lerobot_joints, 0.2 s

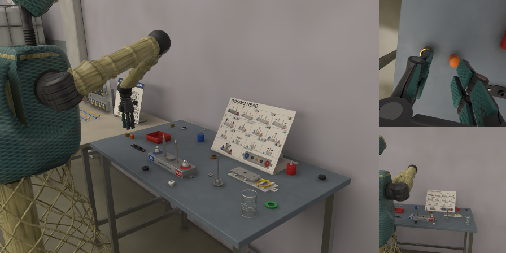R joints 109 -1 57 102 -75 -56 96, 587 215 80, 0 -1 -100, -8 -100 1, 40. Torso joints 731. Base. Camera -377 -1515 668, 61 73 -30, 76 -65 -4
{"j1.pos": 109.0, "j2.pos": -0.9, "j3.pos": 57.1, "j4.pos": 101.8, "j5.pos": -74.7, "j6.pos": -55.7, "j7.pos": 96.5, "grip.pos": 36, "t1.pos": 731.3, "forward.pos": 0.0, "left.pos": 0.0, "turn_left.pos": 0.0}

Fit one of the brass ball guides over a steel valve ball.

{"j1.pos": 107.4, "j2.pos": -3.7, "j3.pos": 57.5, "j4.pos": 98.1, "j5.pos": -74.7, "j6.pos": -55.9, "j7.pos": 96.3, "grip.pos": 36, "t1.pos": 731.4, "forward.pos": 0.0, "left.pos": 0.0, "turn_left.pos": 0.0}
